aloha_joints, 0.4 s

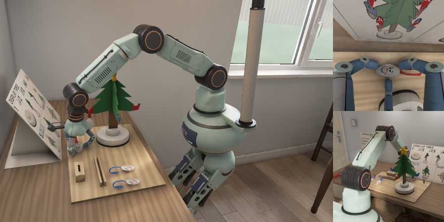R joints -4 50 74 -14 48 132, 587 2 798, 1 -17 -99, -48 -87 15, 49, tips 0 -32 133, 28 16 133, -28 16 133. Torso joints 249. Base. Camera 666 949 1372, -42 -82 -39, -90 42 9
[-0.073, 0.869, 1.295, -0.249, 0.837, 2.306, 0.34, 0.000, -0.032, 0.133, 0.028, 0.016, 0.133, -0.028, 0.016, 0.133, 0.249, 0.000, 0.000, 0.000]

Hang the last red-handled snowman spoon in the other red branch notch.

[-0.073, 0.872, 1.297, -0.250, 0.832, 2.308, 0.31, 0.000, -0.027, 0.132, 0.024, 0.014, 0.132, -0.024, 0.013, 0.132, 0.249, 0.000, 0.000, 0.000]
